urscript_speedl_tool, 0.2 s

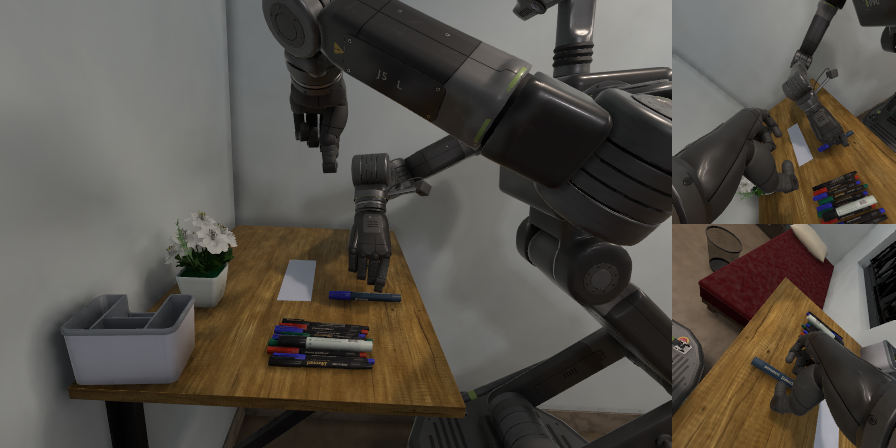R 86 304 656, 1 99 12, -3 12 -99, 19, tips 17 23 107, 17 71 108, 6 44 74, -10 40 66, -21 39 60. L -3 68 538, 3 98 20, -2 20 -98, 24, tips 16 -20 106, 17 -74 108, 6 -44 75, -10 -40 66, -22 -39 59. Camera 1087, 1 27 96, 100 -3 0

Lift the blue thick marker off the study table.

speedl(in_tool([-0.005, 0.015, 0.095, 0.00, 0.00, 0.00]), a=5) # right
rq_move(217) # right
set_thumb([0.000, 0.000, 0.000]) # right
set_index([0.005, -0.012, 0.000]) # right
set_middle([0.000, 0.000, 0.000]) # right
set_ring([0.000, 0.000, 0.000]) # right
set_little([0.000, 0.000, 0.000]) # right
speedl(in_tool([0.000, 0.000, 0.000, 0.00, 0.00, 0.00]), a=5) # left
rq_move(190) # left
set_thumb([0.000, 0.000, 0.000]) # left
set_index([0.000, 0.000, 0.000]) # left
set_middle([0.000, 0.000, 0.000]) # left
set_ring([0.000, 0.000, 0.000]) # left
set_little([0.000, 0.000, 0.000]) # left
